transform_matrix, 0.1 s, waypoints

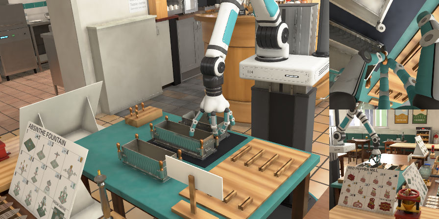R 519 -20 933, -1 2 -100, 50 86 1, 6, tips 0 -11 145, 89 -29 145, 7 10 146, -6 9 146, -89 -29 145. Base. Camera 1520 599 1497, -70 -61 -37, -62 78 -9
matrix: -0.865 0.502 -0.005 0.519 0.502 0.865 0.016 -0.020 0.012 0.011 -1.000 0.933; gripper: 0.006; thumb: 0.000 -0.011 0.145; index: 0.089 -0.029 0.145; middle: 0.007 0.010 0.146; ring: -0.006 0.009 0.146; little: -0.089 -0.029 0.145
base: 0.000 0.000 0.000

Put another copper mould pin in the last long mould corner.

matrix: -0.865 0.502 -0.005 0.519 0.502 0.865 0.016 -0.022 0.012 0.011 -1.000 0.932; gripper: 0.009; thumb: 0.000 0.012 0.129; middle: -0.008 -0.010 0.129; ring: 0.009 -0.011 0.130
